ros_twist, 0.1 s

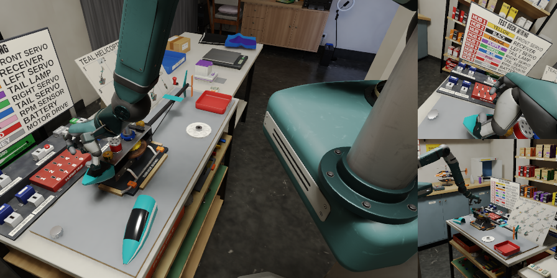R 300 568 161, -16 29 -94, 72 69 9, 30, tips 16 16 107, 16 78 107, 6 44 74. Base. Camera -188 359 604, 76 -17 -63, -18 -98 5

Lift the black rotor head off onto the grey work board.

twist: {linear: {x: 0.180, y: -0.152, z: 0.071}, angular: {x: 0.53, y: 0.39, z: -1.03}}
gripper: {position: 0.030}
thumb: {thumb_x: 0.000, thumb_y: 0.000, thumb_z: 0.000}
index: {index_x: 0.000, index_y: 0.000, index_z: 0.000}
middle: {middle_x: 0.000, middle_y: 0.000, middle_z: 0.000}
cmd_vel: {linear: {x: 0.000, y: 0.000}, angular: {z: 0.00}}
